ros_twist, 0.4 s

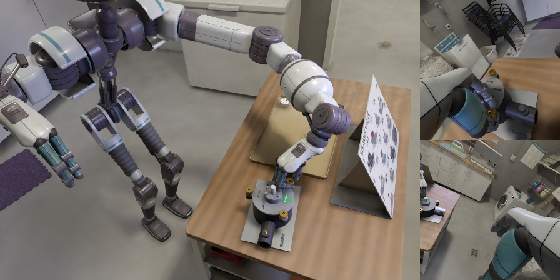R 496 -455 1293, 0 0 -100, 100 0 0, 119, tips 21 -14 152, 30 130 154, 6 130 155. L 812 55 920, 0 -1 -100, 36 93 -1, 18, tips 21 -37 154, 34 -75 155, 9 -75 154. Base. Camera 1124 -569 1795, -52 49 -69, 76 64 -12

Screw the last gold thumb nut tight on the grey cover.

right_twist: {linear: {x: 0.000, y: 0.000, z: 0.000}, angular: {x: 0.00, y: 0.00, z: 0.00}}
right_gripper: {position: 0.119}
right_thumb: {thumb_x: 0.000, thumb_y: 0.000, thumb_z: 0.000}
right_index: {index_x: 0.000, index_y: 0.000, index_z: 0.000}
right_middle: {middle_x: 0.000, middle_y: 0.000, middle_z: 0.000}
left_twist: {linear: {x: 0.002, y: 0.000, z: -0.001}, angular: {x: -0.01, y: -0.01, z: 1.03}}
left_gripper: {position: 0.022}
left_thumb: {thumb_x: -0.002, thumb_y: 0.008, thumb_z: 0.001}
left_index: {index_x: 0.000, index_y: -0.005, index_z: 0.000}
left_middle: {middle_x: 0.001, middle_y: -0.011, middle_z: 0.001}
cmd_vel: {linear: {x: 0.000, y: 0.000}, angular: {z: 0.000}}
